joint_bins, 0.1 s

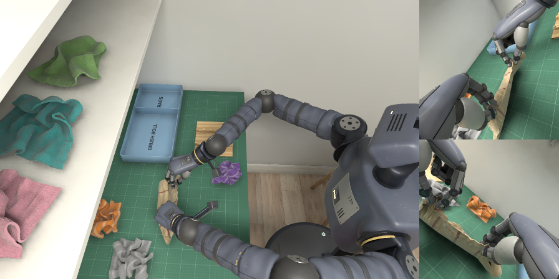R joints 77 41 -79 98 42 -50 54, 665 -112 880, 29 16 -94, 91 26 33, 0, tips 15 41 125, 24 52 126, 6 52 126, -10 43 56, -22 42 51. L joints 121 14 -145 82 -8 12 143, 654 26 890, 8 -17 -98, -72 67 -18, 0, tips 15 -41 123, 23 -55 124, 6 -54 124, -10 -43 56, -22 -42 51. Torso joints 568. Base. Camera 513 447 1840, 3 -63 -78, -100 -4 0

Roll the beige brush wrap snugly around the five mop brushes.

129 127 128 127 130 127 126 2 128 128 128 128 128 128 128 128 128 128 128 128 128 128 128 129 128 127 128 129 128 129 0 128 128 128 128 128 128 128 128 128 128 128 128 128 128 128 128 128 128 128
